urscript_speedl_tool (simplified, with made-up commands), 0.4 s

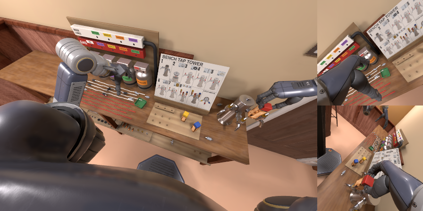R 461 383 239, 0 100 0, -94 0 33, 27, tips 15 25 124, 24 67 125, 6 67 125, -10 43 56, -22 42 51. L -161 374 358, 0 100 0, -33 0 -94, 96, tips 15 12 123, 21 -106 124, 4 -106 125, -13 -107 122, -28 -104 102. Base. Camera 1505, 0 85 53, 100 0 0

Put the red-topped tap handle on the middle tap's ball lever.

right: speedl(in_tool([0.000, 0.004, 0.038, 0.00, 0.00, 0.00]), a=5)
right: rq_move(223)
right: set_thumb([0.000, 0.000, 0.000])
right: set_index([0.000, 0.000, 0.000])
right: set_middle([0.000, 0.000, 0.000])
right: set_ring([0.000, 0.000, 0.000])
right: set_little([0.000, 0.000, 0.000])
left: speedl(in_tool([0.000, 0.000, 0.000, 0.00, 0.00, 0.00]), a=5)
left: rq_move(0)
left: set_thumb([0.000, 0.000, 0.000])
left: set_index([0.000, 0.000, 0.000])
left: set_middle([0.000, 0.000, 0.000])
left: set_ring([0.000, 0.000, 0.000])
left: set_little([0.000, 0.000, 0.000])
set_base([0.000, 0.000, 0.000])
